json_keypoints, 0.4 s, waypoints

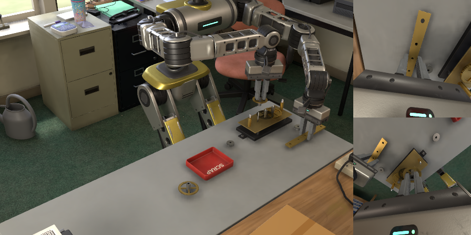R 430 -50 929, 0 0 -100, -54 -84 0, 11. L 560 57 798, 0 0 -100, -100 0 0, 22. Base. Camera 1232 -1039 1634, -66 52 -54, 62 79 0
{"right": {"points": [429.6, -50.0, 1049.5, 438.1, -37.1, 929.5, 421.4, -63.3, 929.5]}, "left": {"points": [560.1, 57.3, 918.1, 539.4, 57.4, 798.1, 581.2, 57.5, 798.2]}, "base": [0.0, 0.0, 0.000]}

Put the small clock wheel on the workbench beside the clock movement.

{"right": {"points": [482.0, -127.9, 1000.9, 487.5, -119.7, 880.8, 476.6, -136.7, 880.9]}, "left": {"points": [559.8, 57.1, 918.9, 550.0, 57.2, 798.9, 570.2, 57.3, 798.9]}}
